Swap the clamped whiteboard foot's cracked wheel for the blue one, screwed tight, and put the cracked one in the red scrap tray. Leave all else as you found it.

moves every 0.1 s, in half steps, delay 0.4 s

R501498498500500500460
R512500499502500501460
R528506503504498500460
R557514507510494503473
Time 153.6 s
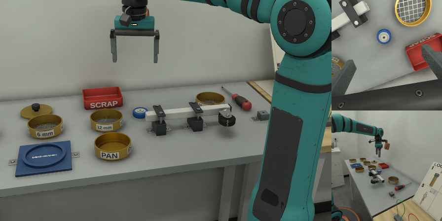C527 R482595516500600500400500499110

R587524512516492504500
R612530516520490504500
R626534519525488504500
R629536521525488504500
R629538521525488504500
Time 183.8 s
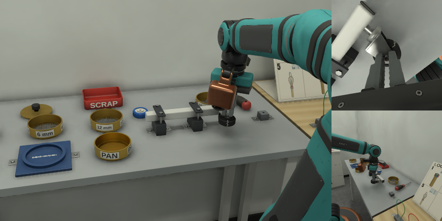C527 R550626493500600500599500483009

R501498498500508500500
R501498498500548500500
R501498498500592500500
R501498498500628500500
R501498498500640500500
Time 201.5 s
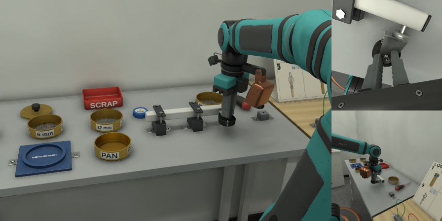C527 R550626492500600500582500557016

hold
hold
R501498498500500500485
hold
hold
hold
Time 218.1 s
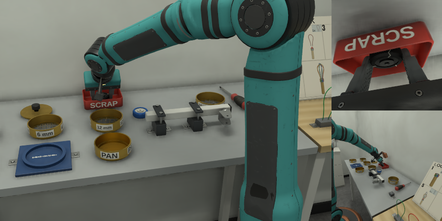C527 R450638540486583554403500475048

hold
hold
hold
R501496498
hold
hold
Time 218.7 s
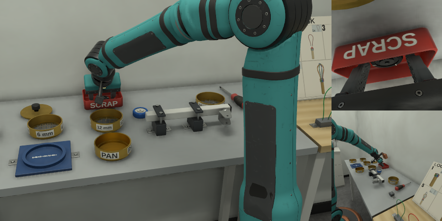C527 R450640540486583554403500475059

R502486496
R502472496
R505450496
R508438493500498500515
R528434481
R551440463497494501500
R580448443497492501500
R601458429496488500500
R612462421496488498500
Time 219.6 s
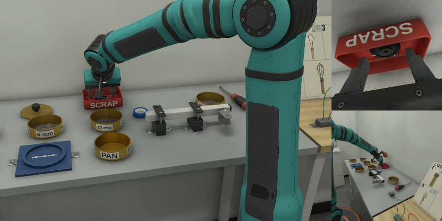C527 R451632539486583554403500474074

R613468417496488498500
R609486422496488498500
R599510428496488498500
R576532445496492498500
R552540462496494498500
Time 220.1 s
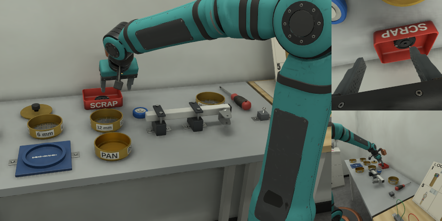C527 R469623527482584551405500468074

R527530478
hold
R505502496
R501498498
hold
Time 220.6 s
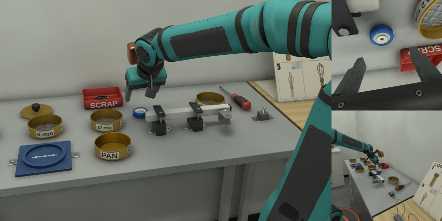C527 R486626515480585548408500461074

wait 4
R498498499
hold
hold
R501498498
hold
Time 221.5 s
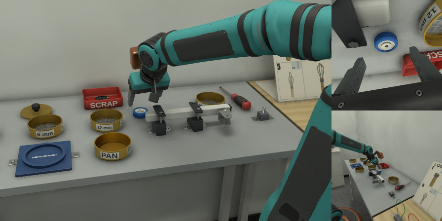C527 R487627514480586548408500461074

R502504501500500500494
R498514508
R495530518
R491548527
R489556530
R490554528
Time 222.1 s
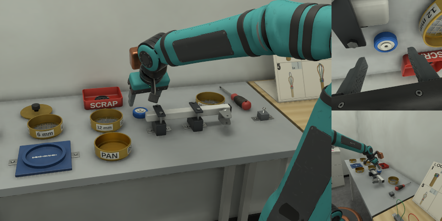C527 R487628514480586547408500461068

R492540520
R495524513
R496512507
hold
hold
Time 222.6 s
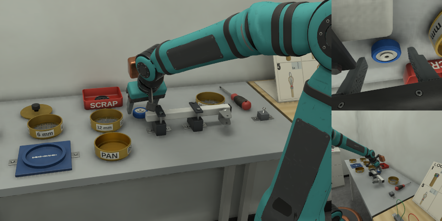C527 R485639520480586547408500461068

hold
R503498499500500500460
R503498499500500500460
R501498498500500500460
R501498498500500500460
R501496498500500500490
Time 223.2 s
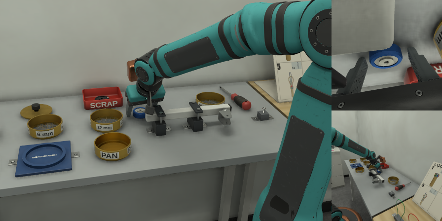C527 R484641521480586547408500461068

R501490498500500500490
R502482496502500501490
R505462494
R512442490
R526418484500502500500
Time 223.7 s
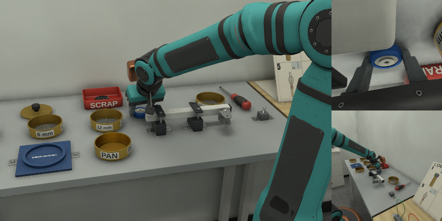C527 R484641522480586547408500461048

R543410475
R565414462500504500500
R584432447500506500500
R603460437500508500500
R613482431500508500500
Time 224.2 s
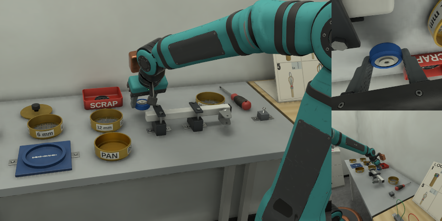C527 R487629519480586548408500462048

R619496429500508500500
R620500427499508497500
R620500427499508497500
R620500427499508497500
R620502427500508500500
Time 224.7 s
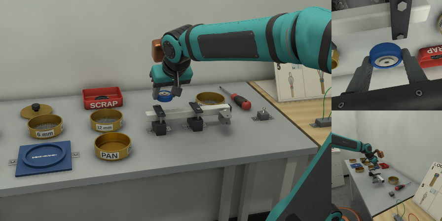C527 R508620507481585549406499466048

R620502427500508500500
R615502432
R609502435499506497500
R593516447499506497500
R575534460499506497500
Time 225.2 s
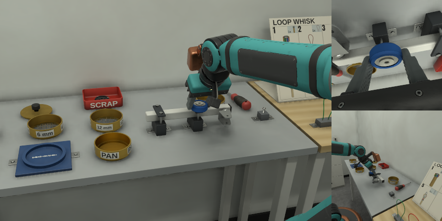C527 R534621492484585549404499471048

R547550484
R522552505
R504540522
R495524531
R493510530
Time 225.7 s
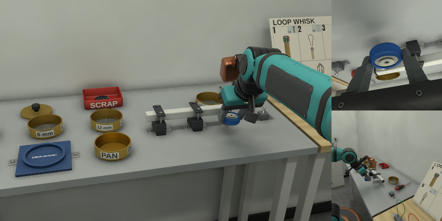C527 R552625481486585550403499474048

R494502524
R497498514
hold
R499498502
hold
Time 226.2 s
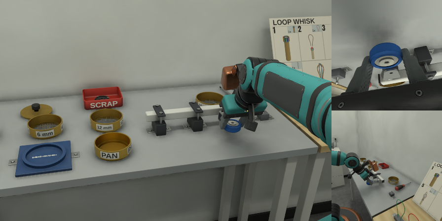C527 R552631486487586550403500475048

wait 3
R500500500
R499500502
hold
R499500502
R500500500
hold
hold
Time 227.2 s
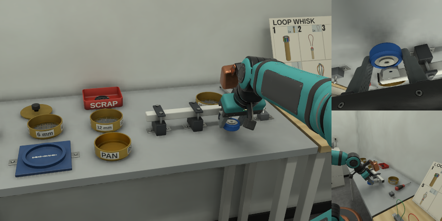C527 R552631487487586550403500475048

R499498502
R498498504500502500500
R498498508
R497500510
R496500512
R497500510
R498498508
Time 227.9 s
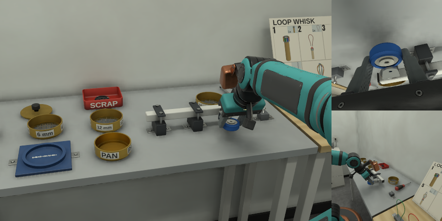C527 R552631488487586550403500475048

hold
hold
hold
R500498504
R497498510
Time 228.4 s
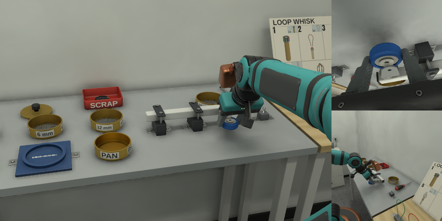C527 R551631490487586550403500476048

R494500520
R492500523
R493500521
R496498516
hold
hold
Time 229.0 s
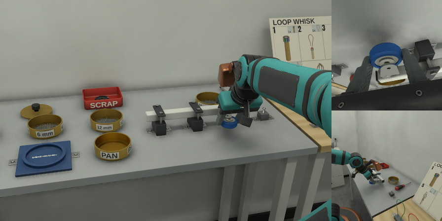C527 R550631492487586550403500476048

hold
R500500500500500500518
hold
hold
hold
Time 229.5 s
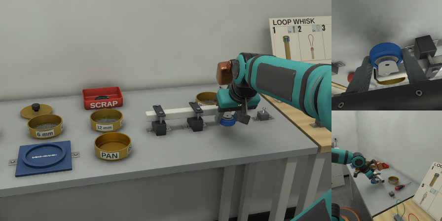C527 R550631494487586550403500476048

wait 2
R500494496
R502486492
R505470482
R509456475
R520448479495500497500
R532450494487500495500
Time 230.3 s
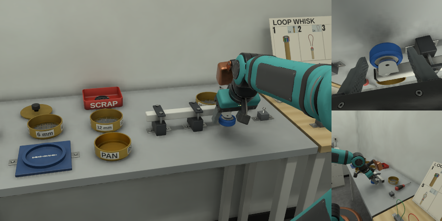C527 R550630494487586550403500476066

R554466526474500493500
R572486556464500490500
R587504580458500489500
R594516588456500488460
R595526590456500488460
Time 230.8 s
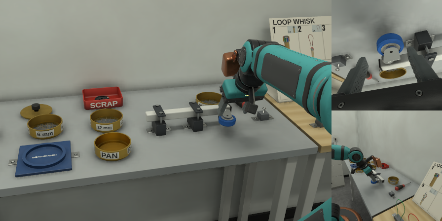C527 R555621491489589545403500475066

R594534588458500489471
R588540582463500489500
R577542572469500490500
R553540550479500493500
R533538528487500495500
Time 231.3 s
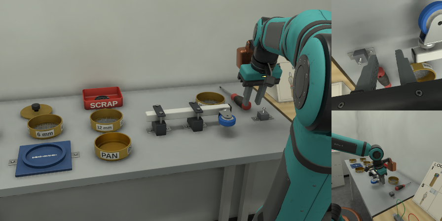C527 R574624509495599516403499475022

R513530509
R505522503
hold
hold
hold
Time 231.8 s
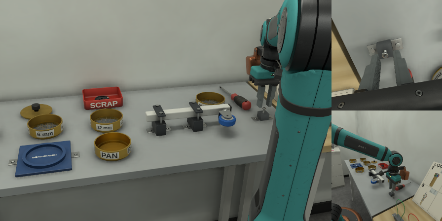C527 R585633519499600500403500475022

R499498497
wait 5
R499496497
hold
hold
hold
R499498497500500500478
hold
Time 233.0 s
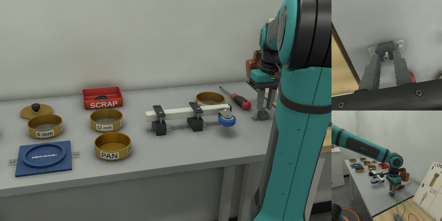C527 R585634519500600500403500475022

hold
hold
hold
R501492498
R501486498
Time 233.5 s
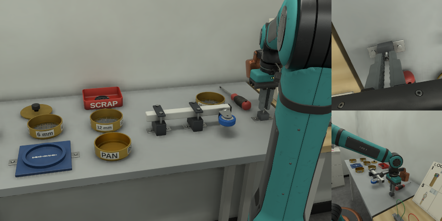C527 R585634519500600500403500475010

R501472498
R499460497500498500500
R494452495500494500500
R486450488500490500500
R474454477500478500500
R461462466500468500500
R450470458500458500500
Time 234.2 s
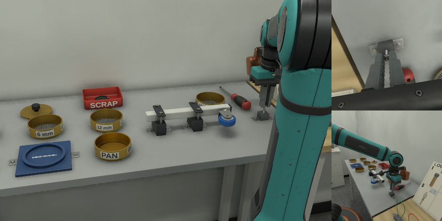C527 R585629519500600500403500475010

R443474454500454500500
R441474453500452500500
R441474453500452500500
R441476453499452502500
R442478451499454502500
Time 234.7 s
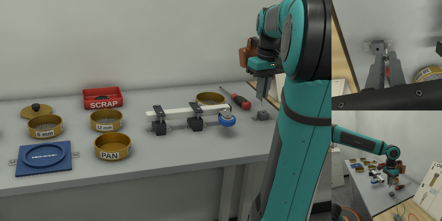C527 R578621514500600500410500456010

R438484450499460502500
R435490448499464502500
R433496447499468502500
R437500449499472502500
R448500457499478502500
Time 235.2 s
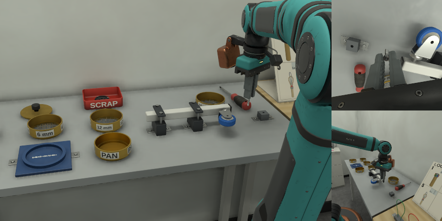C527 R565617504501600500431501427010

R461500466499484502500
hold
R491498491
hold
R498498499
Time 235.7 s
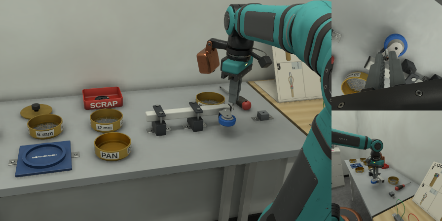C527 R552616494500600500448500414010

hold
R498500499
R497504501
R496508503
R494510503
R494512503
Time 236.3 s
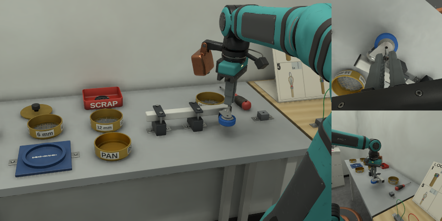C527 R550616492500600500450500413010

R495514502
R497514501
R500512500
R501510498
hold
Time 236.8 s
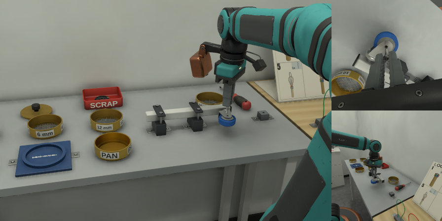C527 R549619493500600500450500413010

hold
R501506498
R501500498
R501492498
R501484498
R501480498
R501480498
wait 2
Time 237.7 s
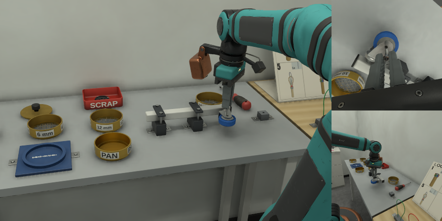C527 R549619493500600500450500413010

hold
hold
R502502496
R503506495
R504510493
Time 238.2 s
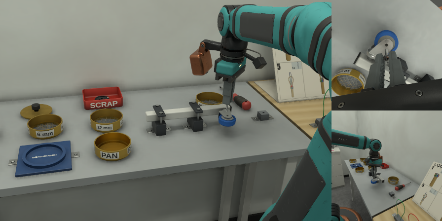C527 R549616493500600500450500413010

R504514493
R503514495
R502514496
R501512498
R500508500
R500504500
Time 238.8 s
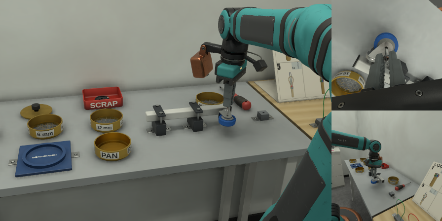C527 R550619492500600500450500413010

hold
hold
R499498497
hold
hold
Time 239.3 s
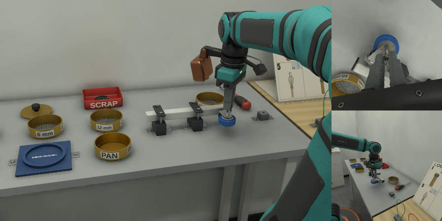C527 R550621492500600500450500413010

R501502498
R501506498
R501514498
R500518500
R500520500
R500520500
R499516497
R499510497
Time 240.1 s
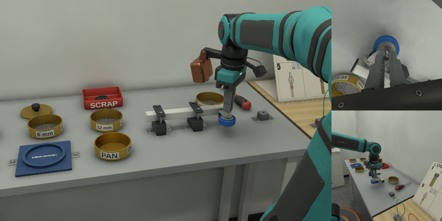C527 R550623492500600500450500413010

hold
R500502500502506501500
R500502500502542501500
R500502500502582501500
R500502500501614498500
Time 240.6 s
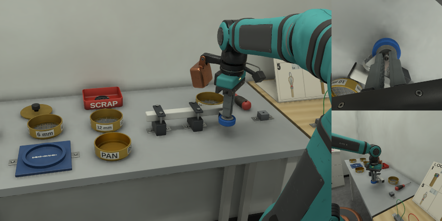C527 R550626492500600499450499413010

R500502500501626498500
R501502498500630500500
R501502498500632500500
R501502498500632500500
R501502498501630498500
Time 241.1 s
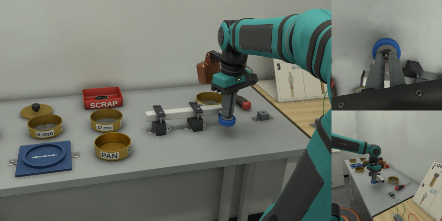C527 R550626493500600500412500452010

R501502498501630498500
R501502498500630500500
R501502498500630500500
R501502498500630500500
R499502497500630500500
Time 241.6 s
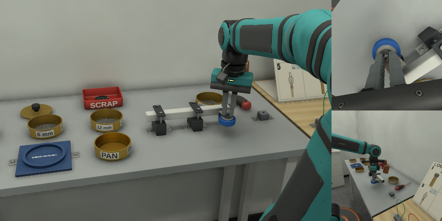C527 R550626493500600500410500544010

R499502497500630500500
R499502497498630499500
R499502497499630502500
R499502497499630502500
R499502497499630502500
